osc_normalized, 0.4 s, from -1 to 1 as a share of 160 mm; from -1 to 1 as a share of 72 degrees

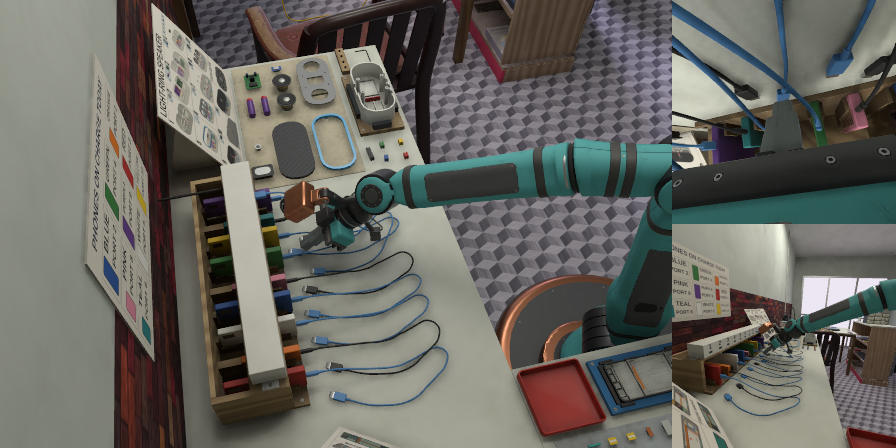R 683 -406 884, 69 -20 -69, 27 96 -1, 0. Camera 889 310 1964, -21 -55 -81, -92 39 -3

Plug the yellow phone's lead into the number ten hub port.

[0.012, -0.002, -0.014, 0.000, -0.001, -0.002, 0.51]
